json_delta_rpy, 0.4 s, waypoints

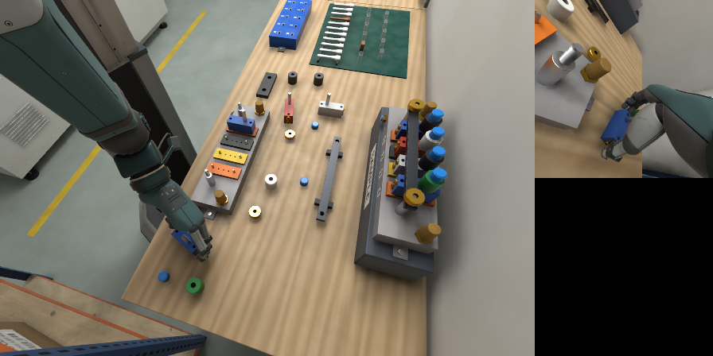R 437 -127 26, 3 -32 -95, 100 8 0, 79, tips 15 0 124, 21 94 126, 4 94 125. Base. Camera 679 -115 524, -37 34 -86, 73 68 -5

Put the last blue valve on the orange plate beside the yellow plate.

{"arm": {"position": {"x": -0.1, "y": 0.1, "z": 0.0}, "grip": 0.68, "thumb": {"thumb_x": 0.1, "thumb_y": 8.4, "thumb_z": 0.0}, "index": {"index_x": 0.0, "index_y": -6.1, "index_z": 0.0}, "middle": {"middle_x": 0.0, "middle_y": -8.7, "middle_z": 0.0}}}
